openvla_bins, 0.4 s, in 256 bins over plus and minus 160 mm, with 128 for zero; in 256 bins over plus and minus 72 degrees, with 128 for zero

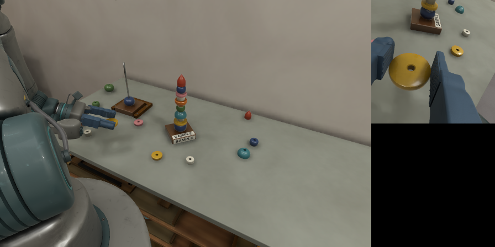R -269 3 766, 89 26 37, 16 59 -79, 52. Base. Camera 1352, 4 -80 -60

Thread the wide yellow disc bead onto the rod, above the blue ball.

124 57 140 128 128 128 119 128 128 128
